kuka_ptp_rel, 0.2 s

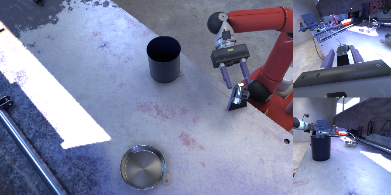R joints 5 -20 -25 96 69 91 -78, 362 9 1044, 52 83 -21, 85 -53 0, 50. Torso joints 178. Camera 851 208 1823, -28 -41 -87, -73 68 -9

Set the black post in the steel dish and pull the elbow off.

PTP_REL {A1 -0.23, A2 -0.08, A3 1.28, A4 0.71, A5 0.07, A6 -1.64, A7 -0.10}
